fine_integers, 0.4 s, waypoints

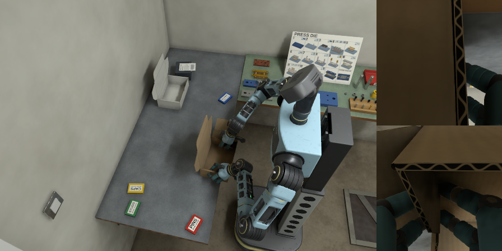R 364 -135 25, 28 -2 -96, 5 100 0, 0, tips 17 -10 127, 19 6 128, -19 4 127, -19 -10 131. L 392 75 43, 72 -4 -69, 5 100 0, 4, tips 19 12 126, 19 -8 125, -19 -8 127, -19 11 127. Base. Camera 249 813 1462, 19 -58 -79, -97 -24 -6
36449,-13479,2541,763,28520,-151,0,1699,-971,12662,1857,570,12833,-1857,388,12741,-1857,-1019,13092,39233,7512,4269,587,23337,-234,382,1872,1204,12640,1857,-798,12475,-1857,-760,12722,-1857,1120,12737,0,0,0

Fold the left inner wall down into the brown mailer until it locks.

36454,-13425,2499,747,28511,-141,0,1810,-579,12517,1857,114,12641,-1857,-1133,11812,-1857,502,12355,39204,7509,3094,524,23313,-224,1302,1873,1352,12689,1857,-1761,12839,-1857,626,11929,-1857,-51,12154,0,11,2
